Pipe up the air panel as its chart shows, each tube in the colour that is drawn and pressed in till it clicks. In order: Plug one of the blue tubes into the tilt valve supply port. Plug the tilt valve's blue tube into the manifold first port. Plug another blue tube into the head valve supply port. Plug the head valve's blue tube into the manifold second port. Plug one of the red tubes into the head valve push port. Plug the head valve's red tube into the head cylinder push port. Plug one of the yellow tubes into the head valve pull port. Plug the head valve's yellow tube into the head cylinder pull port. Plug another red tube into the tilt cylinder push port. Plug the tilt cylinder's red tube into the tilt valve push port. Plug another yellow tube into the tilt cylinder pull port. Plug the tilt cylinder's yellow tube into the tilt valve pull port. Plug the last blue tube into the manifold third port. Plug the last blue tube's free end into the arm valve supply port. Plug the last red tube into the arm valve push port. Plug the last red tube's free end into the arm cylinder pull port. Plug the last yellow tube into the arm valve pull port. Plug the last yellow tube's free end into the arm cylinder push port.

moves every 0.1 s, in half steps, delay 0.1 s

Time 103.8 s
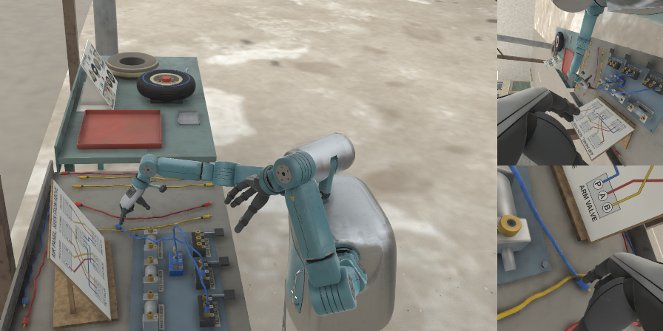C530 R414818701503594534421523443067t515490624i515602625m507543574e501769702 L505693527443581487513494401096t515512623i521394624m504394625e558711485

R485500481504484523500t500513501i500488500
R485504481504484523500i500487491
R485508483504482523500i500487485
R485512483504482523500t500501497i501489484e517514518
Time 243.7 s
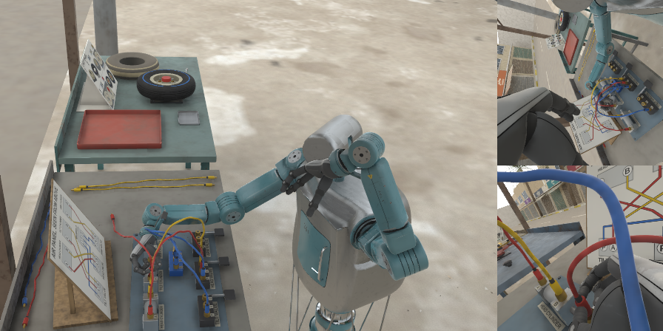C530 R445811610553548430419505442001t514535605i520557606m507546563e504794684 L544693545448581473538494408096t515512623i521394624m504394625e605711518

R500530500t506516492i502486492
hold
hold
R504520503
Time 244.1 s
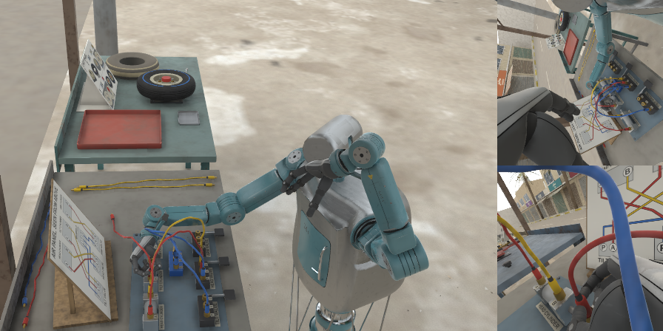C530 R444812610553547429419504442001t516535604i519557607m507546563e504794684 L544693545448581473538494408096t515512623i521394624m504394625e605711518

hold
hold
hold
hold
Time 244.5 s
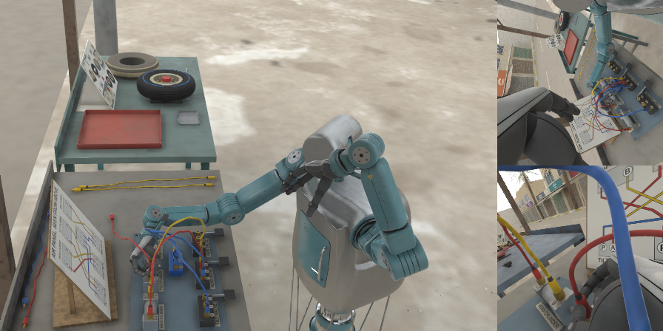C530 R444812610553547429419504442001t516535604i519557607m507546563e505794684 L544693545448581473538494408096t515512623i521394624m504394625e605711518

hold
R504510501t502512494i503488493
R502502500t501505498i501495498
R502502500t500499500i500499500
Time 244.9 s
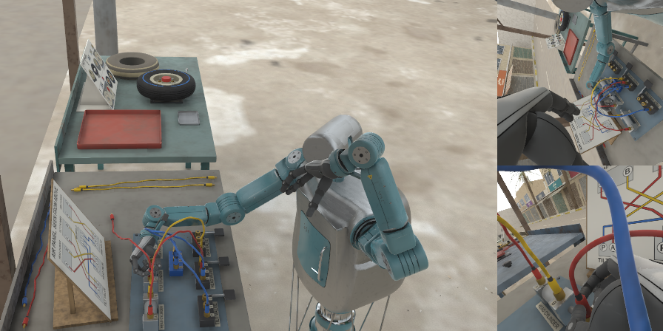C530 R444812610553548430419504442001t516536604i518557607m507546563e505795684 L544693545448581473538494408096t515512623i521394624m504394625e605711519

R501500504i500501500
R494492521498500502500t501498501i500501500
R487482546497500504500t501497501i500501499
R478478579497502504500t500494502i499504499m500500501
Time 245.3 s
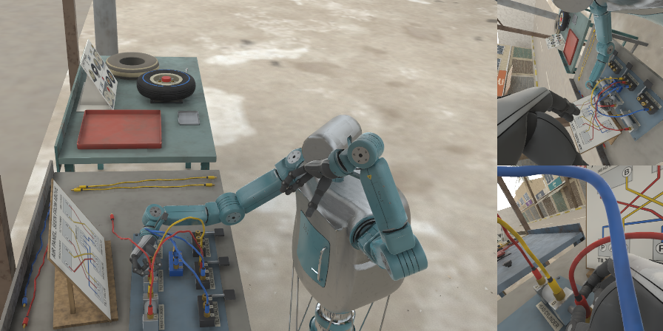C530 R444811611553548430419504442004t516534605i518561608m507546563e504795685 L543693545448581473538494408096t515512623i521394624m504394625e605711519

R476478601499502504500t500494500i499506499m500499505
R475482609505504505500t500496500i499506500m500499506
R476482612513508509500t501498500i500503501m500500506
R475480605524510515500i500501501m500500505
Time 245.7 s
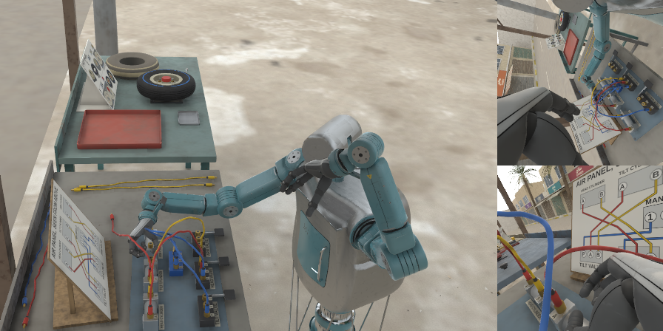C530 R439807631550550429418501443012t516528606i517566607m507545567e503794696 L543693545448581473538494408096t515512623i521394624m504394625e605711519

R476476593533510519500m500499505
R473470574539510522500
R472468558543508521500
R472468548543506521500m500500501
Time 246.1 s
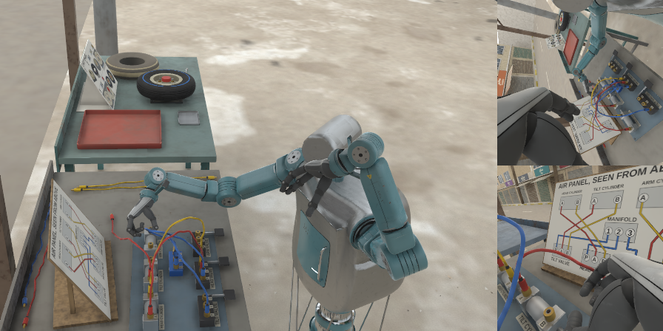C530 R433803651536570439413502450013t517527606i517567608m507544573e503790708 L543693545448581473538494408096t515512623i521394624m504394625e605711519

R473466544543506521500
R474468540541506520500
R474468538541506520500
R477470532539504520500
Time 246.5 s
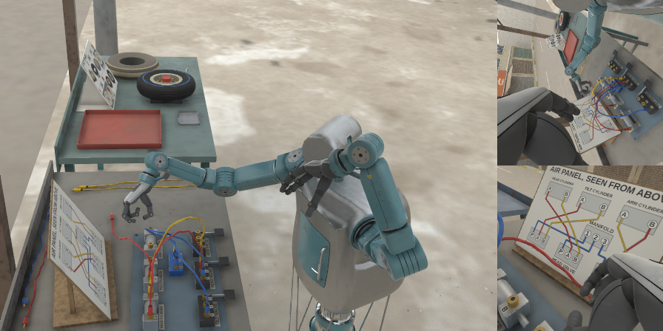C530 R426796662522590463410503456013t517527606i517567608m507544574e499782712 L543693545448581473538494408096t515512623i521394624m504394625e605711519

R478474528535504517500
R481480523530504514500
R486484518522502510500
R494490509513500507500
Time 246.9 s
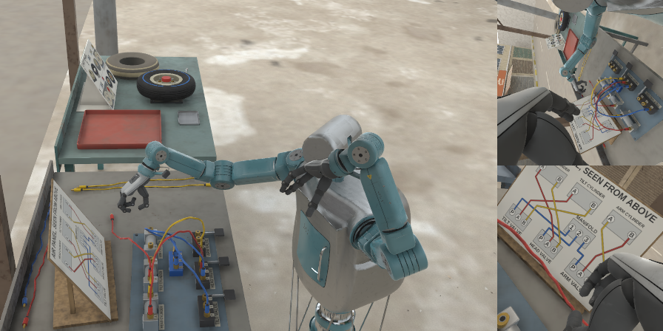C530 R421791669509599487409503459013t517527606i517567608m507544574e496776713 L543693545448581473538494408096t515512623i521394624m504394625e605711519

hold
R500502500
hold
hold
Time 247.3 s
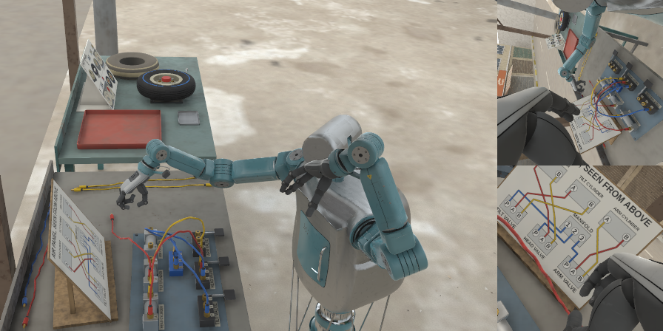C530 R420790671506600493409502460013t517527606i517567608m507544574e496774713 L543693545448581473538494408096t515512623i521394624m504394625e605711519

hold
B503500500
B512500500
B518500500
B515499500
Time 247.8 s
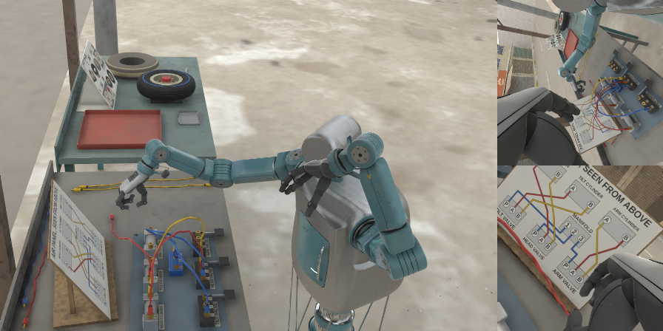C530 R419789670506600492409502460013t517527606i517567608m507544574e494775712 L542692545448581473538494408096t515512623i521394624m504394625e603711518

hold
hold
hold
hold
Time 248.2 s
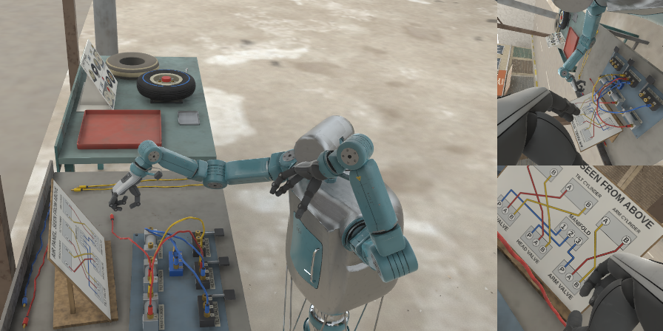C530 R415790669506600493409503460013t517527606i517567608m507544574e490775711 L538693543448581473538494408096t515512623i521394624m504394625e599711516

hold
hold
hold
hold
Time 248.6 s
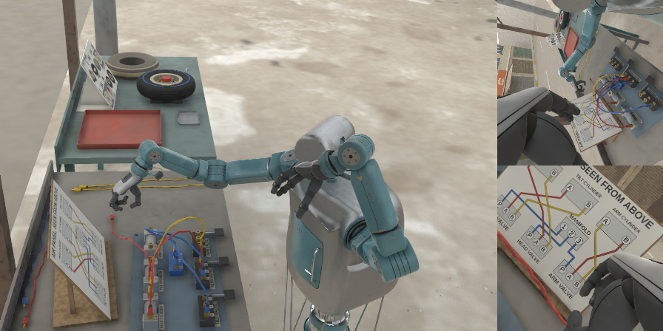C530 R415790669506600493409503460013t517527606i517567608m507544574e491775711 L538693543448581473538494408096t515512623i521394624m504394625e600711517

hold
R490512520509502504500
R481526543519506508500
R470542561528508512500
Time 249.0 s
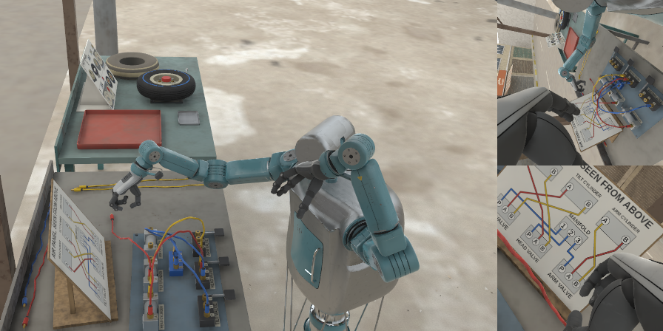C530 R414791670505600495408503460013t517527606i517567608m507544574e491775711 L538693543448581473538494408096t515512623i521394624m504394625e600711517

R463552574534510515500
R458558579540512516500
R456564579542512516500
R454566567542512516500
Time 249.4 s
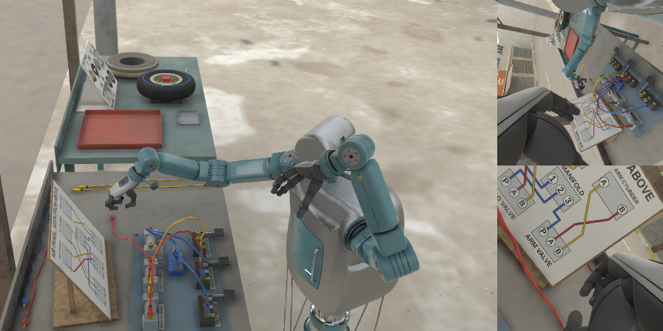C530 R406801686496598519405502468013t517527606i517567608m507544574e492776714 L538693543448581473538494408096t515512623i521394624m504394625e600711517

R457566555540512514500
R461562541537510511500
R470556531531508510500
R477546522523506509500
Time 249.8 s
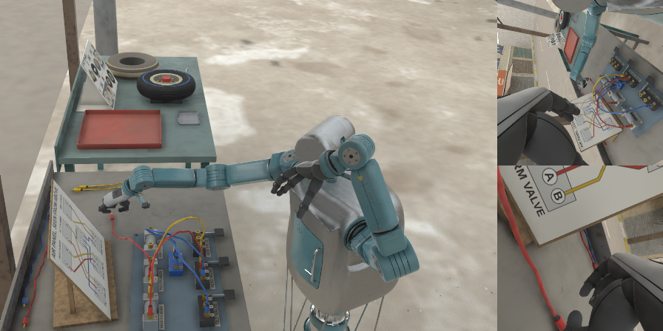C530 R397815700490588547403502476013t517527606i517567608m507544574e492778710 L538693543448581473538494408096t515512623i521394624m504394625e600711517

R486538518515504505500
R494522509507502503500
hold
hold
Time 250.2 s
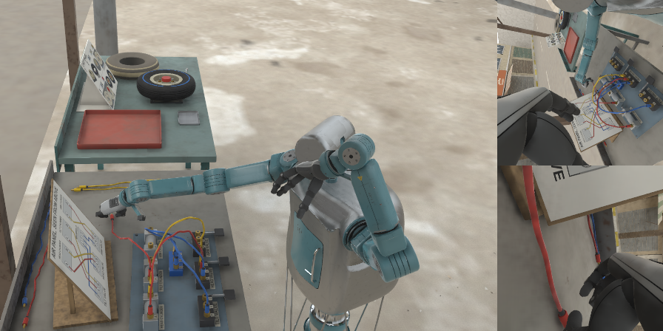C530 R393822704488581557402500480013t517527606i517567608m507544574e491779705 L538693543448581473538494408096t515512623i521394624m504394625e600711517

hold
R498510510502500500500
R496520520
R497526526502500500500
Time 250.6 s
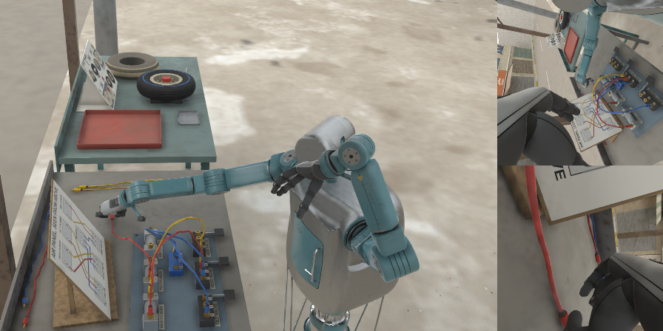C530 R393823705488581558402500480013t517527606i517567608m507544574e491779705 L538693543448581473538494408096t515512623i521394624m504394625e600711517

R497528528502500500500
R497526526
R496522520502500500500
R497518514
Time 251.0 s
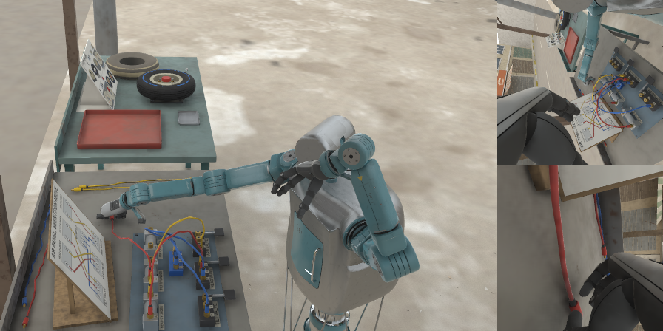C530 R393829710488580559402500480013t517527606i517567608m507544574e491780705 L538693543448581473538494408096t515512623i521394624m504394625e600711517

R498514510
R499508506
hold
hold
